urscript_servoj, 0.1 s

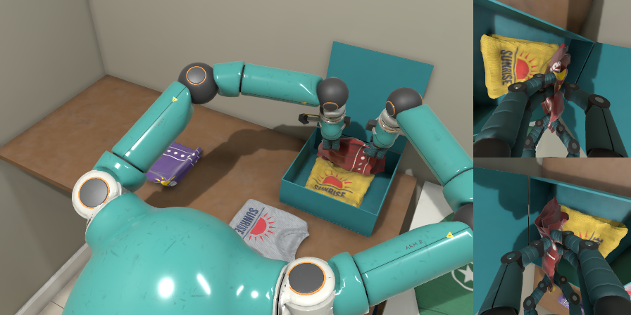R joints 125 79 -70 97 96 -79 -147, 620 -214 147, 37 20 -91, -89 -22 -41, 0, tips 0 -9 145, 12 5 147, -12 6 147. L joints 151 25 -96 69 -80 77 87, 595 -115 145, 42 -1 -91, 89 21 40, 0, tips 0 16 144, 12 -1 145, -12 1 146. Torso joints 308. Base. Camera -302 -306 897, 65 35 -68, 48 -88 0
servoj([2.1738, 1.3721, -1.2213, 1.6863, 1.6806, -1.3708, -2.5589]) # right
rq_move(255) # right
set_thumb([0.000, -0.009, 0.145]) # right
set_index([0.012, 0.005, 0.147]) # right
set_middle([-0.012, 0.006, 0.147]) # right
servoj([2.6418, 0.4381, -1.6729, 1.2098, -1.4013, 1.3496, 1.5190]) # left
rq_move(255) # left
set_thumb([0.000, 0.016, 0.144]) # left
set_index([0.012, -0.001, 0.145]) # left
set_middle([-0.012, 0.001, 0.146]) # left
set_torso([0.308])
set_base([0.000, 0.000, 0.0000])

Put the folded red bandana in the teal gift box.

servoj([2.1616, 1.3777, -1.2089, 1.6758, 1.7118, -1.3651, -2.6308]) # right
set_thumb([0.000, 0.006, 0.137]) # right
set_index([0.012, -0.009, 0.140]) # right
set_middle([-0.012, -0.007, 0.140]) # right
servoj([2.6535, 0.4213, -1.6788, 1.2091, -1.3898, 1.3762, 1.5895]) # left
set_thumb([0.000, 0.002, 0.139]) # left
set_index([0.012, 0.008, 0.140]) # left
set_middle([-0.012, 0.013, 0.140]) # left
